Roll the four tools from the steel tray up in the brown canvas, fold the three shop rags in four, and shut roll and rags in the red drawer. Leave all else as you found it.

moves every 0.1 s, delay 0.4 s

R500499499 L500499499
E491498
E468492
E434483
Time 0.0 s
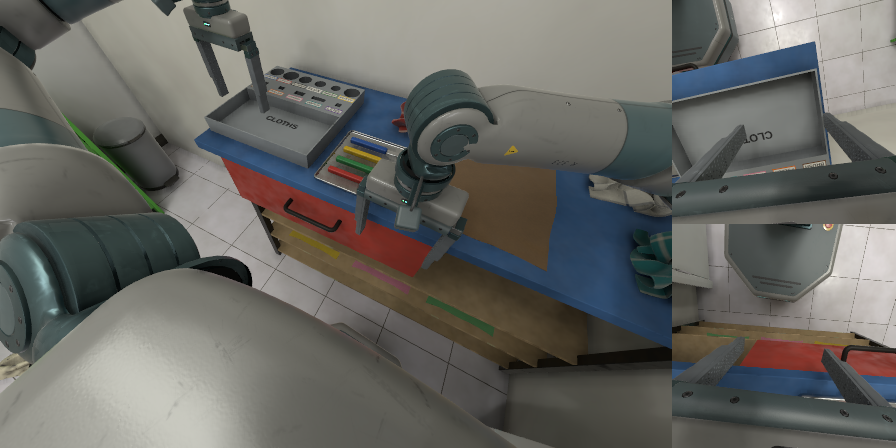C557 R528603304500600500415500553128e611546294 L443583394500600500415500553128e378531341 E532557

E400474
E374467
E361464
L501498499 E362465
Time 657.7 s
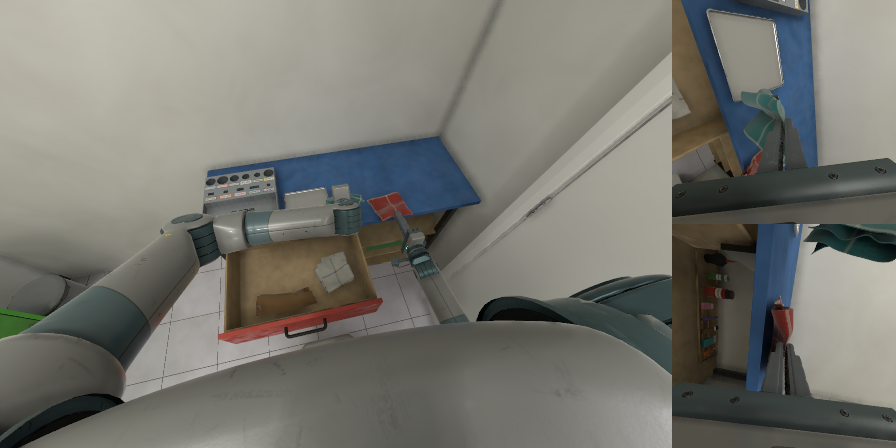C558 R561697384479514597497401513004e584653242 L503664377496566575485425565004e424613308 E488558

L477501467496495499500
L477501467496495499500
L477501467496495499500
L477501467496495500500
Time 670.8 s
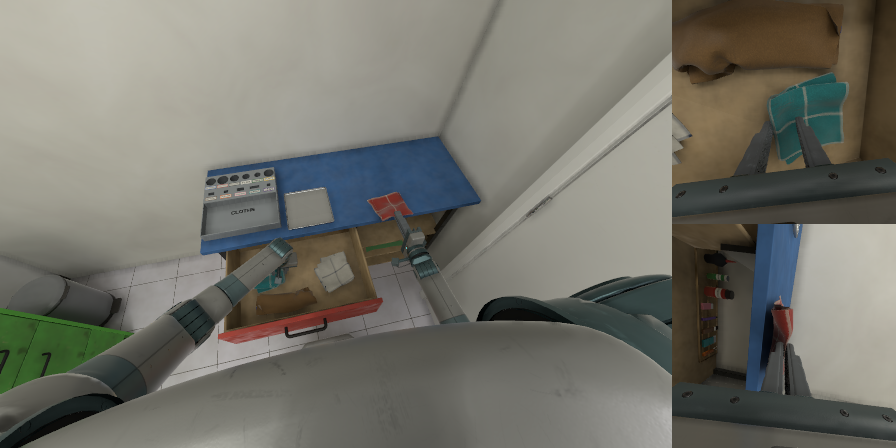C558 R561697384479514597497401513004e585653242 L440747340479597508404481479039e416643269 E488558

L501483499500500499503
L502478499
L502477498
L502476498
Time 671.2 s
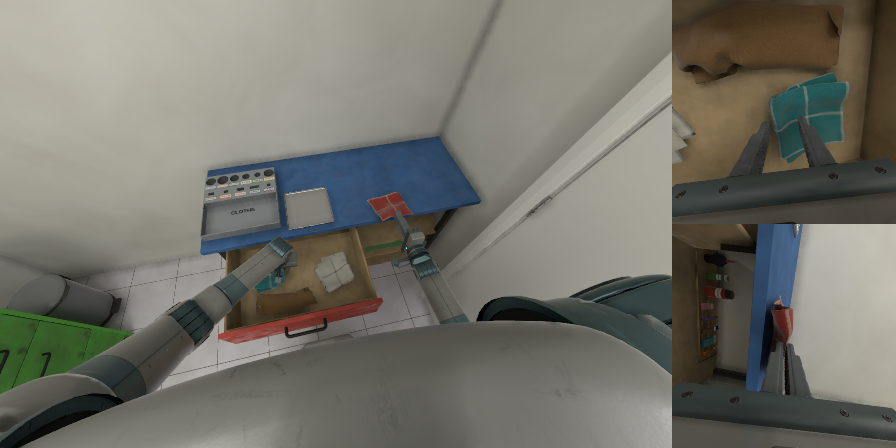C558 R561697384479514597497401513004e585653242 L440746340480598508404482479046e416643269 E488558

L501475498
L498470495
L495464493501500499500
L492460490501500498500
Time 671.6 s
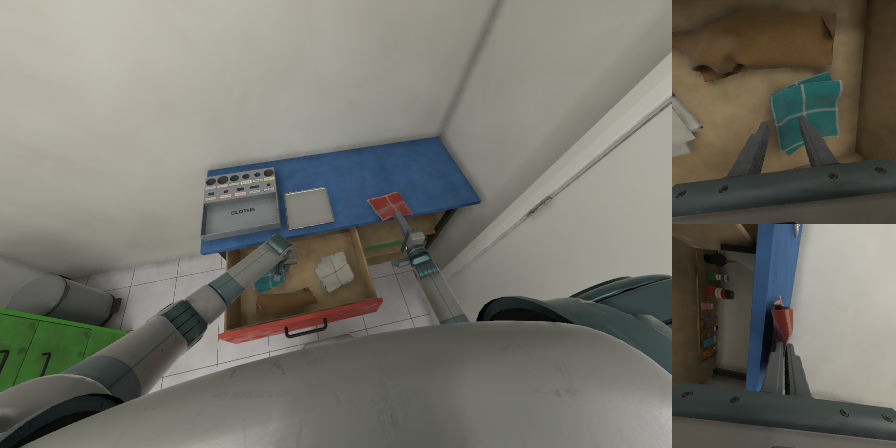C558 R561697384479514597497401513004e585653242 L441739340481598508404483479049e412642268 E488558

L491458489e471492491
L490457488500500498500
L491459489500500498500
L494469492
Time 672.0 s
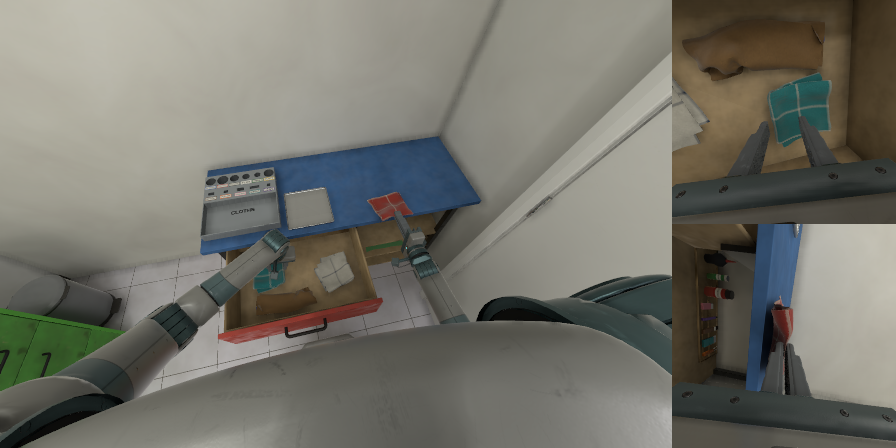C558 R561697384479514597497401513004e584653242 L440730339481598508404483479049e408641266 E488558

hold
L498492497
hold
hold
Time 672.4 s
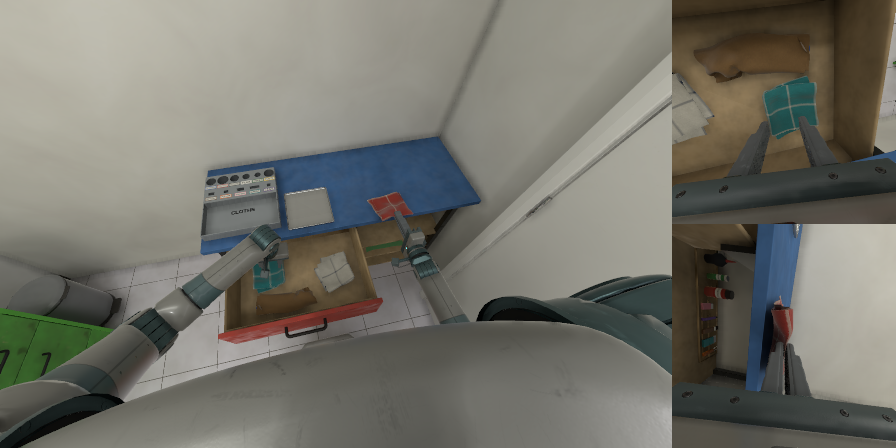C558 R562697384479514597497401513004e585653242 L438717336483598509403486479049e399639263 E488558

hold
R500495500498500500500 L499495494500500498500
R500492501497500500500 L498491488499500496496
R500488502496500499500 L497487483498500494500
R499487502495500499500 L497485481498500493500
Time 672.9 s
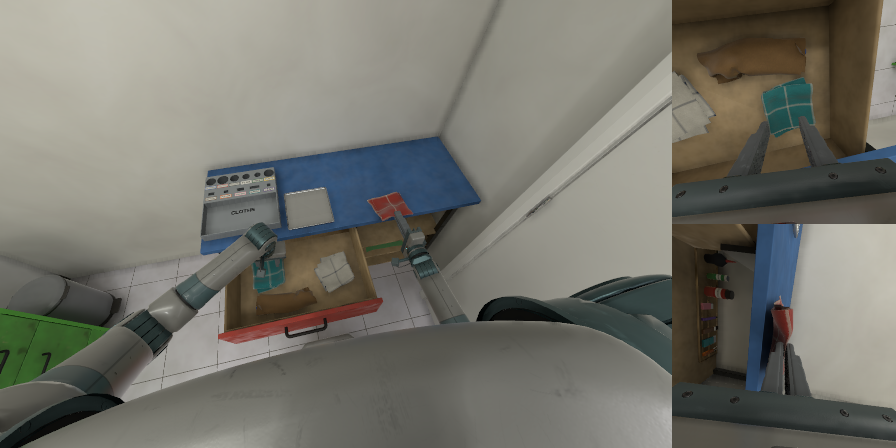C558 R561697384479514597497401513004e585653242 L437714335484598509403486479049e396638262 E488558

R499486502495500499500 L496485481498500493500
R499487502495500499500 L497485481498500493495
R500487502495500499500 L497485481498500493500
R500487503495500499500 L497485481499500493496
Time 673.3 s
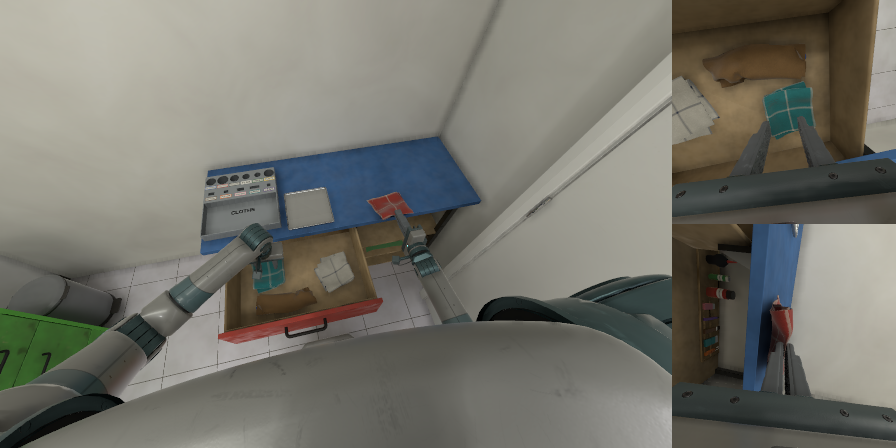C558 R562695385479517596497401516004e586652242 L436712332488599508403490479045e394638260 E488558

R499485504495500499500 L496487478
R498483505494500499500e519494509 L497490474501500497497
R498481506493499499500e522493512 L496492472
R498481506493499498500e524492515 L497493471502500500496
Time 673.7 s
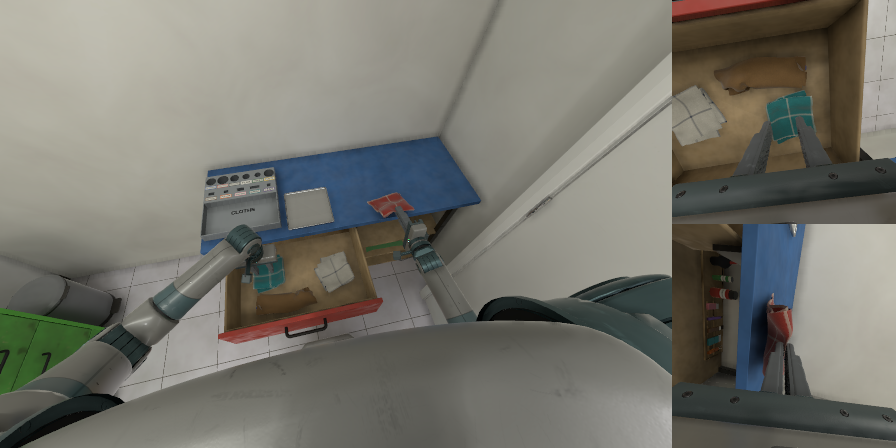C558 R561691386480522595496402522004e590651242 L436707326495600506402497479036e388637255 E488558

R498481507493499498500e522492516 L496494470
R498481507493500498500e521492518 L497494470502500501496
R498481507493500499500 L496494469502500501500
R497481506493500498500 L497493470503500500496
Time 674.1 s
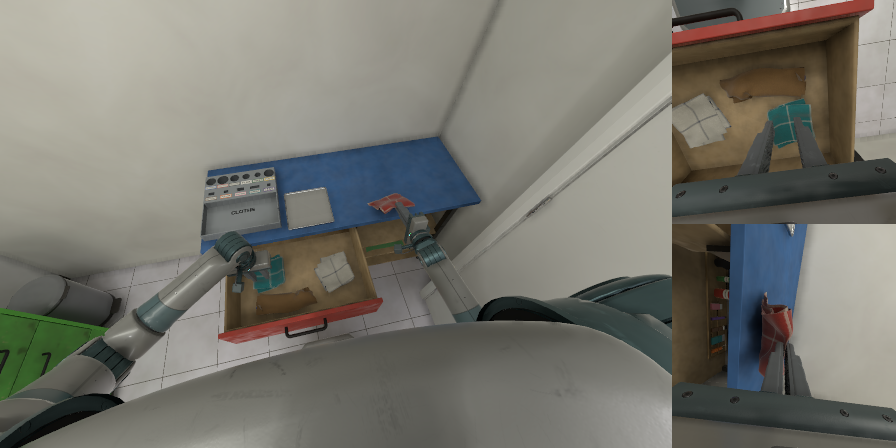C558 R561686388480529594494404528004e595650244 L434704319499600507402500479029e383636249 E488558

R496479504492500498500 L497495469503500500500
R493477501491500498500 L498496468503500500497
R492475498491500498500 L498499467503500501500
R491475496490500498500 L499499466503500501496
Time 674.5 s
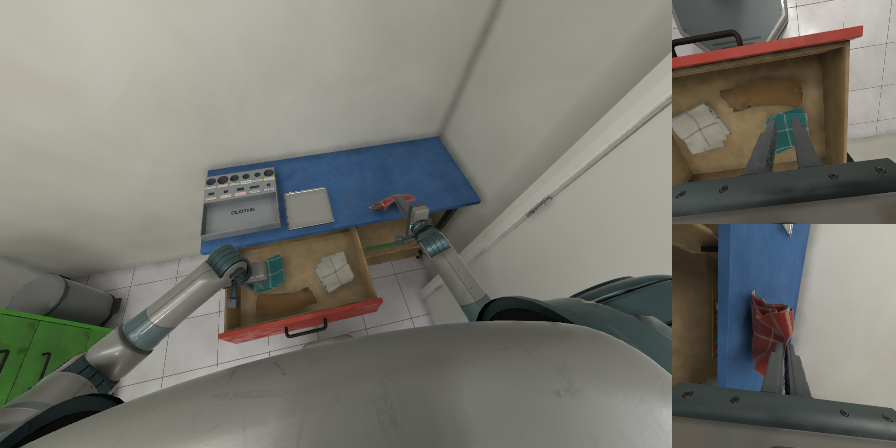C558 R560681390480536591493407535004e601647248 L433703310498600509402500479021e379635241 E488558

R490475495490500498500e513491522 L499499466503500501500
R490475495490499498500 L499499466503500500496
R490475495490499498500 L499500466503500500500e489491473
R489476494491499498500 L499500467503500501500
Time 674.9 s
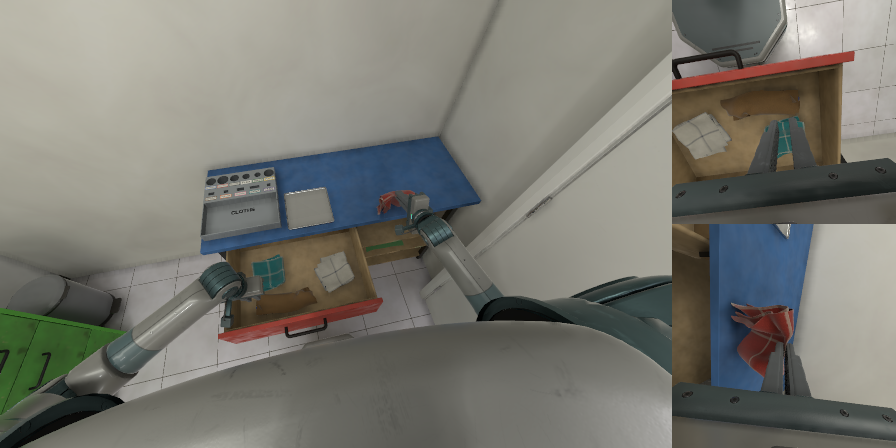C558 R558674391481544588491410543004e606645254 L433702300497599512402500479014e376633232 E488558

R483482489492500498500 L500501473503500501500
R476489483493501499500 L501501478
R470495479494501499500 L502502484502500500500
R467499477494502499500 L502502486502500500503
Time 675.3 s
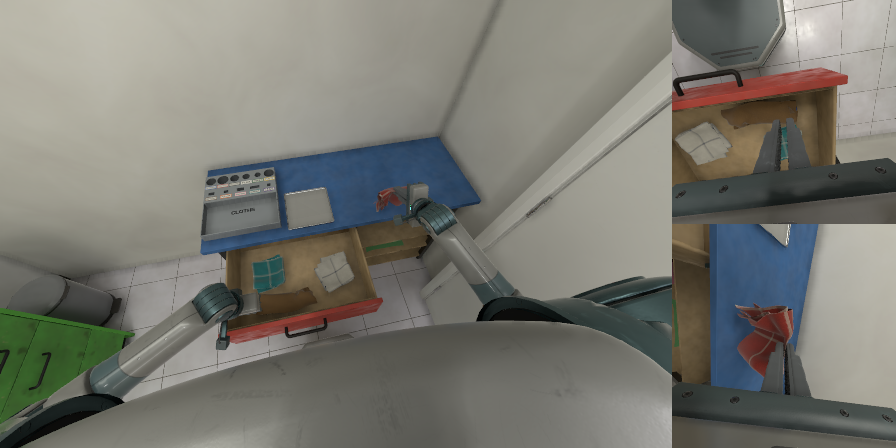C558 R555666390482554582489416553004e610642261 L432702290497599516402500479010e373632223 E488558

R466500476495501499500e472513500 L502503487503500500503
R466500476495501499500e472512500 L502503487503500501497
R466500475495501499500e472511500 L502502487
R466499475495502499500e470511500 L503502487502500501500
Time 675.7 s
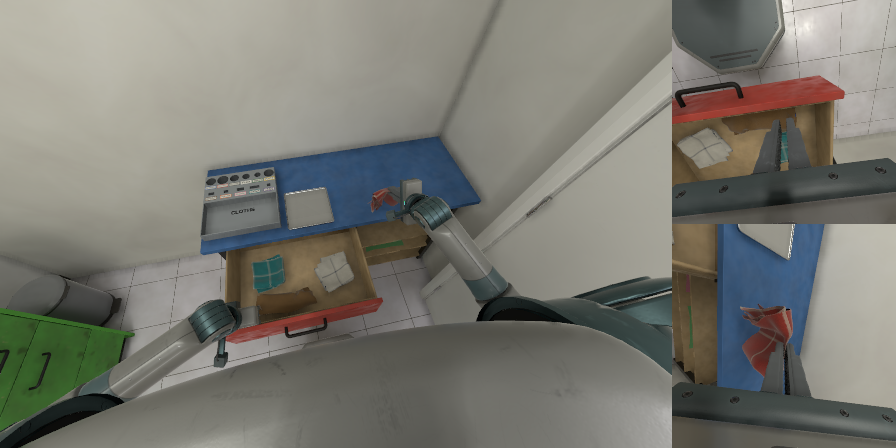C558 R548663385483560578488420559004e607643265 L432702284496598518402500479010e371630217 E488558

R466500475494502499500 L502502487503500501500
R466500476494501499500 L502502487
R467500476494501499500 L502502487503500500500
R466500475495501499500 L502502488503500500494
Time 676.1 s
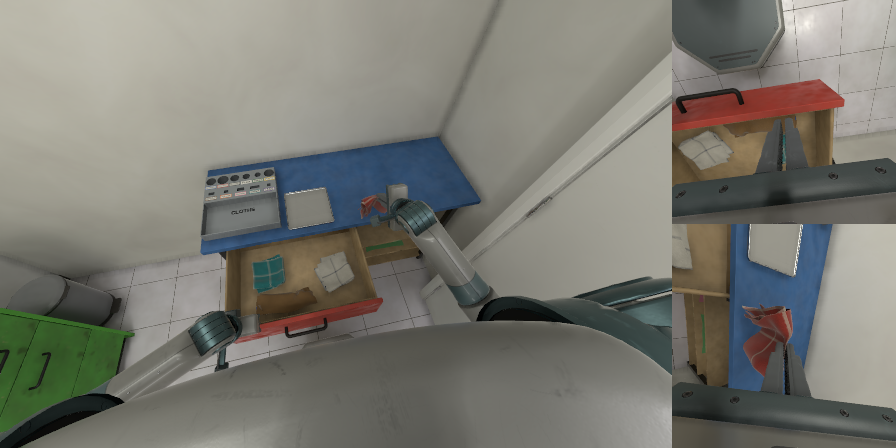C558 R538664378485564575488423563004e599647264 L433703280496598521402500479006e371629213 E488558

R466500475495501499500 L503503487
R466500475495501499500e465508498 L502503487502500501500
R467500475494501499500e466507499 L502502487502500501500
R469500477495502499500e467506500 L502502488502500501500
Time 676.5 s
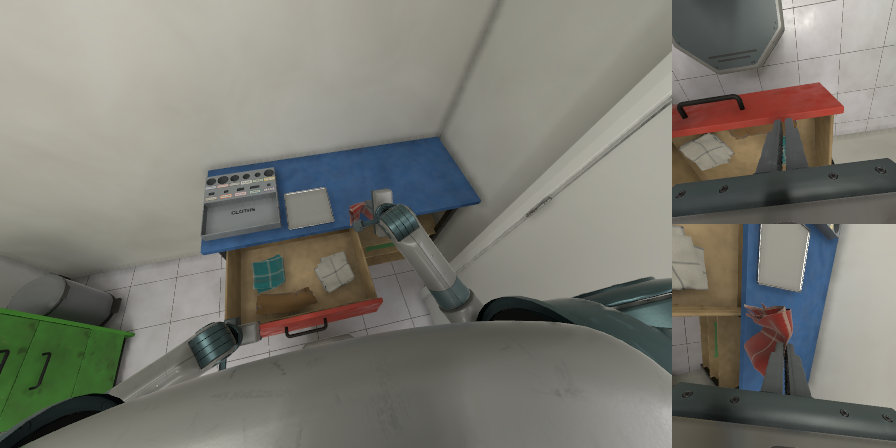C558 R527664371487569571488427568004e589651264 L434704276495597523402500479006e371629209 E488558

R477499483 L502501491
R486499490498501500500
R495499495 L501500497501500500500
hold
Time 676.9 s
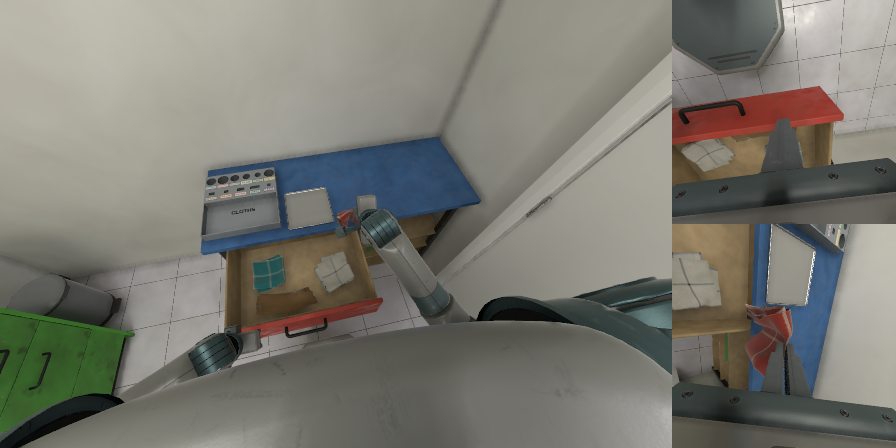C558 R517664363489573568488431572004e578654263 L434705273495597526402500479000e371628205 E488558

hold
hold
hold
hold
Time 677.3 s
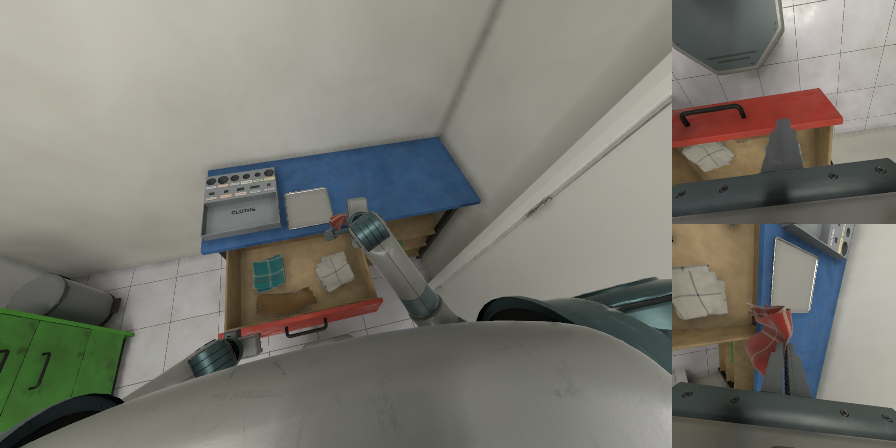C558 R512664360490574566489433573004e572655263 L435706271494596527402500479000e372628203 E488558

L502499500
R502500499
hold
hold
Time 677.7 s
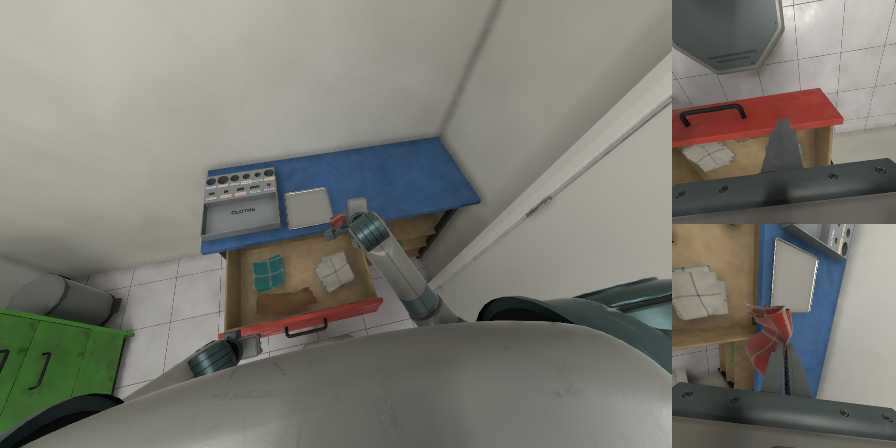C558 R512664360490574566489433573004e572655263 L435706271494596527402500479000e371627203 E488558

hold
hold
hold
R489502495499500500500 L501501499
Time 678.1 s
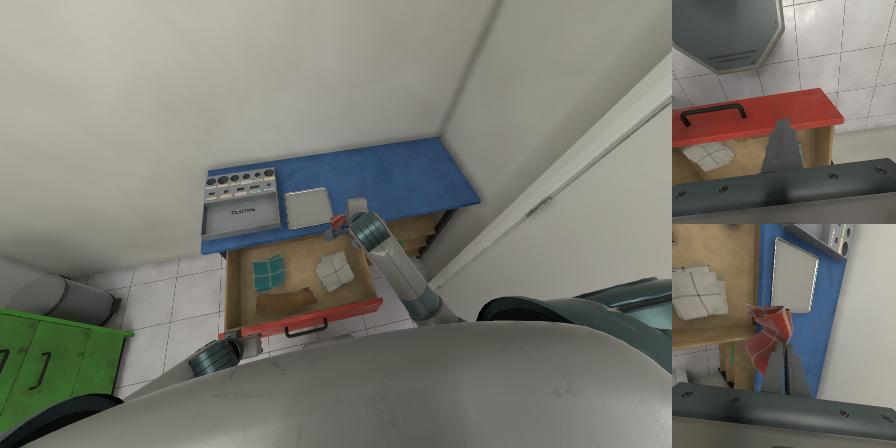C558 R512664360490574566489433573004e572655263 L435706271494596527402500479000e372628203 E488558

R478506491497500500500 L501503498501500501500
R467509487496501499500e469503499 L501504497
R464510486496501499500 L501505497502500501500
R462510485496501499500 L500505497
R462510485496501500500 L501505498502500500500
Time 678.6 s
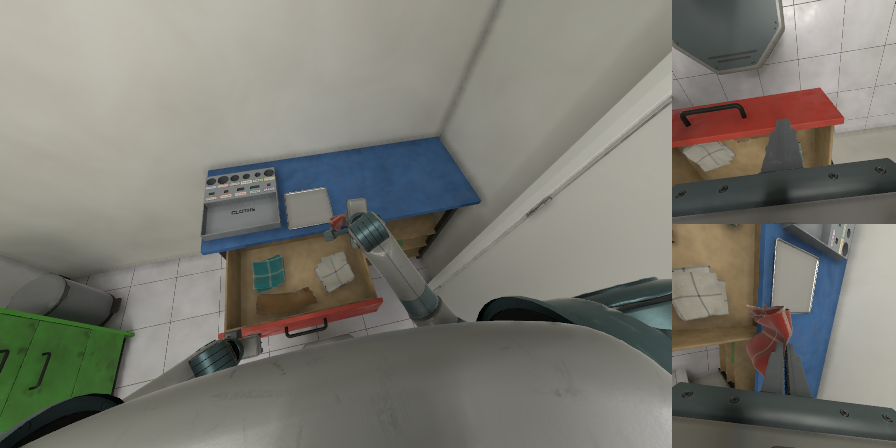C558 R512664360490574566489433574004e571655263 L435706271494596527402500479000e372628203 E488558

R462510485495501500500e466500498 L501505497502500500500
R463511485495501500500e467499498 L501505497502500500500
R462510485496501500500e468498499 L501505497502500501500
R462510485496501500500 L501505498502500501500
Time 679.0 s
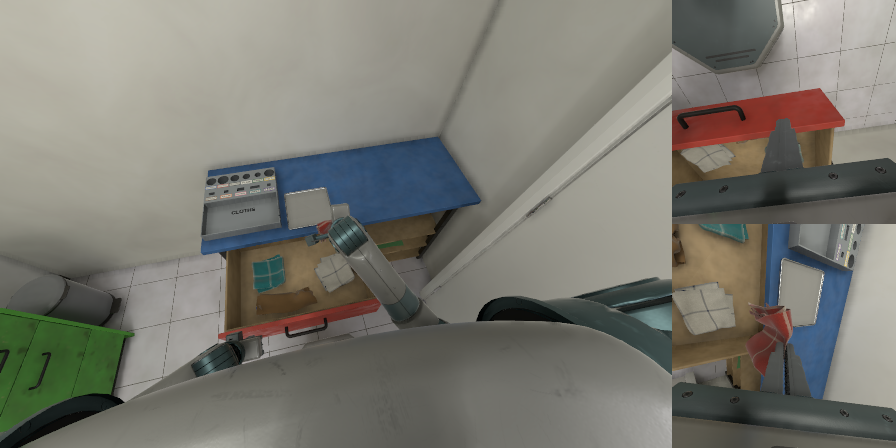C558 R500668356491577563489437577004e562655262 L435708270494596529402500479000e373628202 E488558

R462510485496501500500 L502505498502500501500
R462511485496500500500 L501505498
R462511485496500499500e468495498 L502505497502500500500
R463511486496500500500e474495505 L501505497502500500500
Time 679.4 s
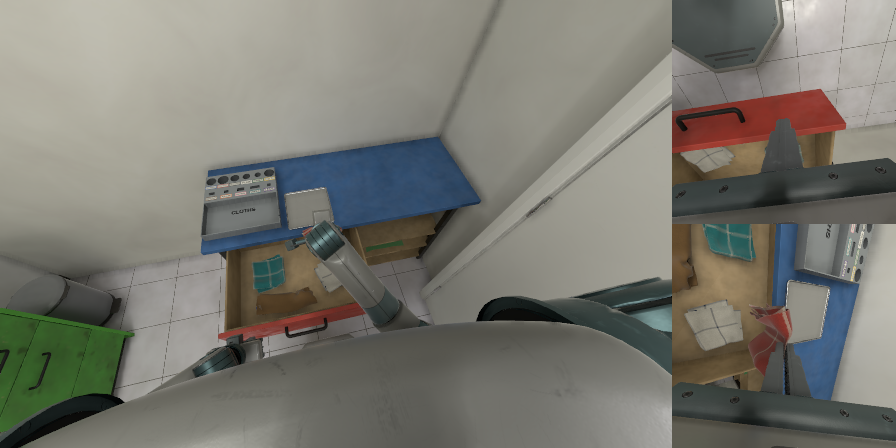C558 R488672351492580559489440580004e551655261 L435709270493595530402500479000e373628200 E488558

R470516490496501500500e484496508 L502505498502500500500
R478522495e495498513 L501505498502500501500
R484527499498500500500e499499511 L501505499502500501500
R488529501498500500500e500499507 L501505500502500501500
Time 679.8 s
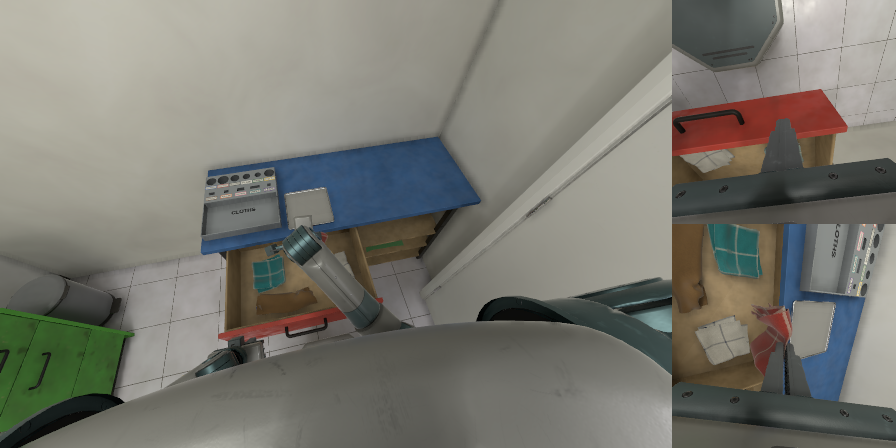C558 R476675347493583556490444582004e541654259 L435711269493594532402500479000e374628199 E488558

R489529501e497499504 L502505500502500500500
R489529502e496498504 L501506500502500500500
R488529502498500500500e499498508 L501506499502500500500
R488530502e498498510 L501506499502500501500
